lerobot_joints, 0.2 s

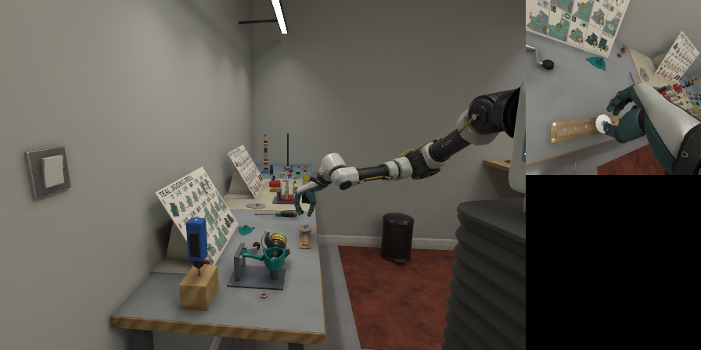R joints -8 58 100 23 -67 65, 412 -564 908, 2 -1 -100, 67 -74 2, 22, tips 15 28 124, 24 65 126, 7 65 125, -10 40 66, -21 39 60. Torso joints 390. Base. Camera 686 526 1300, -10 -97 -21, -99 11 -2
{"j1.pos": -8.2, "j2.pos": 57.8, "j3.pos": 100.3, "j4.pos": 22.8, "j5.pos": -67.0, "j6.pos": 64.5, "grip.pos": 23, "thumb_x.pos": 14.8, "thumb_y.pos": 28.3, "thumb_z.pos": 124.4, "index_x.pos": 23.6, "index_y.pos": 64.9, "index_z.pos": 125.7, "middle_x.pos": 6.5, "middle_y.pos": 65.3, "middle_z.pos": 125.3, "ring_x.pos": -10.0, "ring_y.pos": 40.0, "ring_z.pos": 66.4, "little_x.pos": -21.4, "little_y.pos": 38.7, "little_z.pos": 59.8, "t1.pos": 389.7, "forward.pos": 0.0, "left.pos": 0.0, "turn_left.pos": 0.0}

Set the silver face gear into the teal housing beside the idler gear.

{"j1.pos": -9.0, "j2.pos": 57.2, "j3.pos": 99.7, "j4.pos": 20.1, "j5.pos": -68.0, "j6.pos": 69.0, "grip.pos": 23, "thumb_x.pos": 14.8, "thumb_y.pos": 28.3, "thumb_z.pos": 124.8, "index_x.pos": 23.7, "index_y.pos": 64.9, "index_z.pos": 125.7, "middle_x.pos": 6.5, "middle_y.pos": 65.8, "middle_z.pos": 125.3, "ring_x.pos": -10.0, "ring_y.pos": 39.4, "ring_z.pos": 66.3, "little_x.pos": -21.2, "little_y.pos": 38.6, "little_z.pos": 59.7, "t1.pos": 389.7, "forward.pos": 0.0, "left.pos": 0.0, "turn_left.pos": 0.0}
